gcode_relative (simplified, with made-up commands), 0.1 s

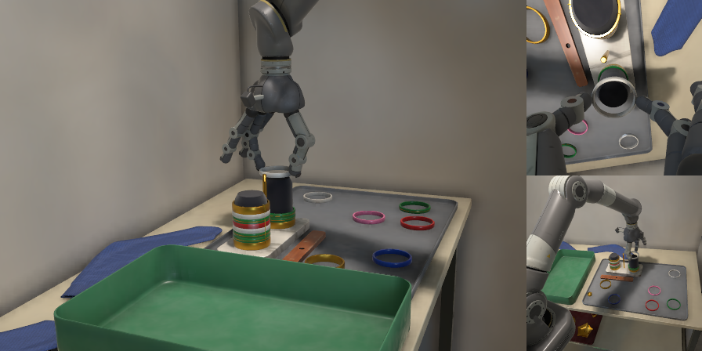R 716 -62 152, 1 0 -100, 100 0 1, 64, tips 0 -45 176, 30 110 168, 0 43 178, -30 111 167. Camera -20 888 433, 61 -75 -25, -78 -63 -2

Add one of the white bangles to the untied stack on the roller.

G91 G1 X-0.5 Y-0.3 Z-2.1 A0.0 B0.0 C0.0 S49.3
